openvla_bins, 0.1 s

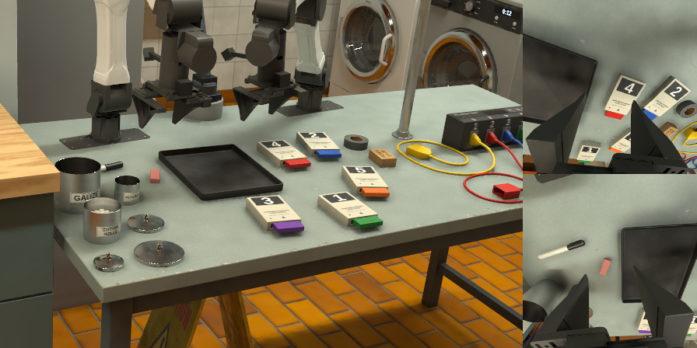R -211 -110 1780, -12 91 40, 80 -15 59, 75. L -10 -136 1922, -3 91 40, 79 -22 57, 75. Camera 714, 10 -92 -38

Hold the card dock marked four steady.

128 128 128 128 128 128 255 129 129 132 121 135 122 255
